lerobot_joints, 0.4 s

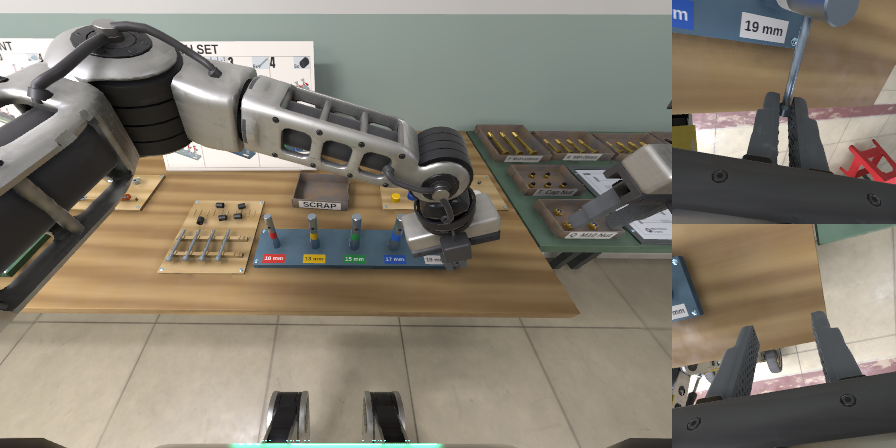R joints 137 93 -124 126 -90 92 -146, 347 -378 166, 21 0 -98, -1 -100 0, 44. L joints 96 -5 -103 93 -89 51 -82, 328 -195 84, 0 -43 -90, -1 -90 43, 9. Torso joints 360. Base. Head 0 50. Camera 117 0 429, 64 0 -77, 0 -100 0
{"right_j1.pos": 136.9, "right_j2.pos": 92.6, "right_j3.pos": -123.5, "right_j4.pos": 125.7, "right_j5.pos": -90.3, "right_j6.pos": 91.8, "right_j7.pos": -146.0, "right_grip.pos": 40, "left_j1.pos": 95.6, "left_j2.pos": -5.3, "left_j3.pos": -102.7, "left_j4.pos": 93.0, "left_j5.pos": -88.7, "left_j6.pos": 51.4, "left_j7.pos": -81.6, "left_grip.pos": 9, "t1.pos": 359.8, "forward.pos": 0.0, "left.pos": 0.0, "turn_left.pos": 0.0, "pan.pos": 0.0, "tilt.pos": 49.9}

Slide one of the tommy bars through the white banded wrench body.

{"right_j1.pos": 136.9, "right_j2.pos": 92.6, "right_j3.pos": -123.5, "right_j4.pos": 125.7, "right_j5.pos": -90.3, "right_j6.pos": 91.8, "right_j7.pos": -146.0, "right_grip.pos": 40, "left_j1.pos": 95.0, "left_j2.pos": -4.9, "left_j3.pos": -102.5, "left_j4.pos": 91.2, "left_j5.pos": -87.8, "left_j6.pos": 51.8, "left_j7.pos": -84.1, "left_grip.pos": 0, "t1.pos": 359.8, "forward.pos": 0.0, "left.pos": 0.0, "turn_left.pos": 0.0, "pan.pos": 0.0, "tilt.pos": 49.9}
